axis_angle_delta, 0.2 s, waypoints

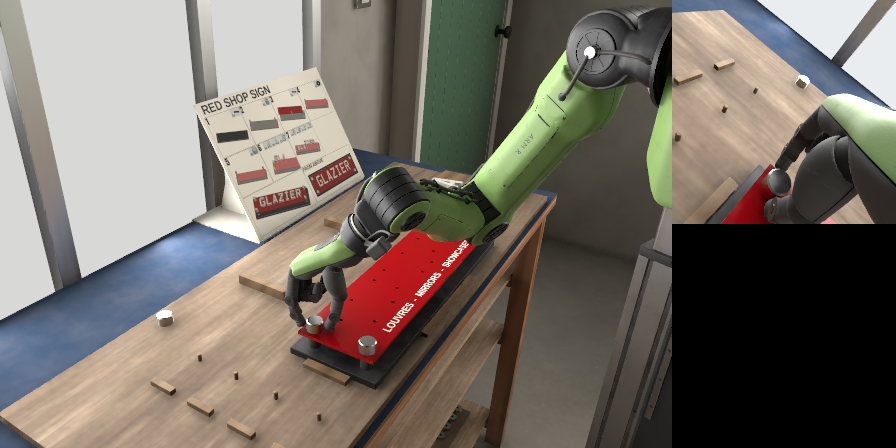R 439 -336 68, 7 5 -100, 59 -81 0, 16, tips 13 24 125, 18 66 126, 6 45 69, -10 41 63. Base. Camera 834 242 579, -53 -71 -45, -80 59 1

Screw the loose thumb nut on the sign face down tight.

position: 0.0 0.0 0.0; rotation: 0.90 -0.06 -0.43 0.1; gripper: 0.7; thumb: -1.5 0.7 0.0; index: 1.3 -0.7 0.0; middle: 0.0 0.0 0.0; ring: 0.0 0.0 0.0
